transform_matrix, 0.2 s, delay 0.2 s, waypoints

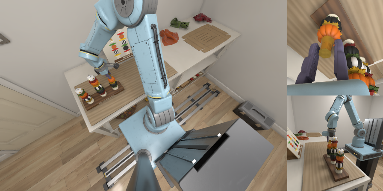R 456 96 193, -8 -17 -98, -92 39 1, 27. Camera -8 147 703, 37 -27 -89, -58 -81 0
matrix: -0.381 -0.921 -0.082 0.456 -0.905 0.389 -0.172 0.096 0.190 0.009 -0.982 0.193; gripper: 0.027

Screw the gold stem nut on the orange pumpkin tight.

matrix: 0.370 -0.929 0.002 0.455 -0.929 -0.370 -0.007 0.084 0.008 0.001 -1.000 0.194
